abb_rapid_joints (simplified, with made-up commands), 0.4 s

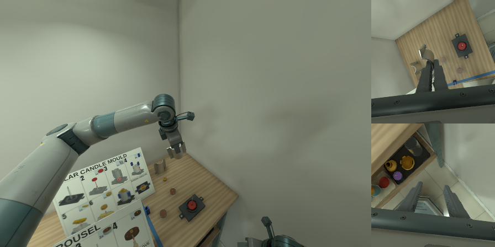R joints 16 59 -59 132 -153 69 76, 407 -259 782, 34 16 -93, -11 -97 -21, 56. L joints 89 28 -71 114 -104 100 16, 611 74 1169, 35 -9 -93, -86 -42 -28, 6. Torso joints 791. Base. Camera 147 5 1546, 89 5 -45, 6 -100 0
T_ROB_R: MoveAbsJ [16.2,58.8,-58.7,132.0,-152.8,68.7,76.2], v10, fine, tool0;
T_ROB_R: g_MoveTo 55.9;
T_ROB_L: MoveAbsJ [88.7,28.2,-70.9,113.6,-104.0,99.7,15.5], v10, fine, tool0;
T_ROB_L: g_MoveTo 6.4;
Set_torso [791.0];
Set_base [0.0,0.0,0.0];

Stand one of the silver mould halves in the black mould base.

T_ROB_R: MoveAbsJ [16.1,58.8,-58.5,131.9,-152.8,68.7,76.1], v10, fine, tool0;
T_ROB_L: MoveAbsJ [84.5,18.5,-77.9,108.9,-98.8,99.7,31.0], v300, fine, tool0;
T_ROB_L: g_MoveTo 0.0;
Set_base [0.0,-0.1,0.0];
